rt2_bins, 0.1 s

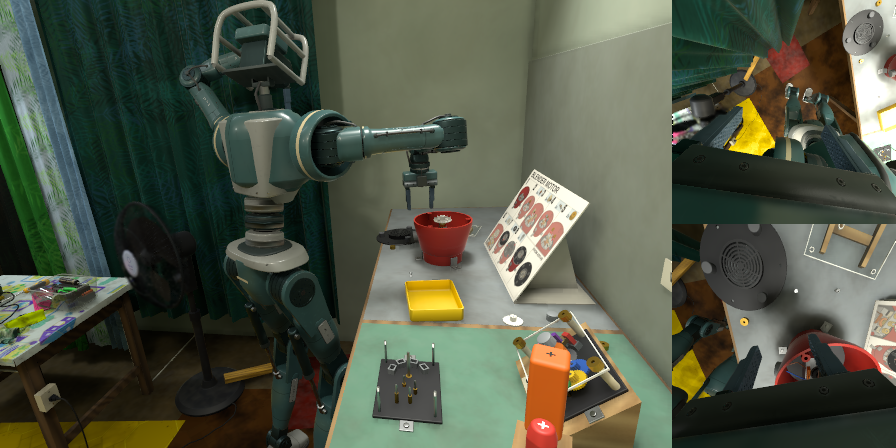R 476 -201 161, 0 0 -100, 72 -70 0, 66. L 247 252 523, 0 0 -100, 0 -100 0, 110. Base. Camera -626 -987 541, 63 71 -30, 73 -68 -8

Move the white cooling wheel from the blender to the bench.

0 122 110 133 128 128 121 104 128 128 128 128 128 128 0 128 128 128
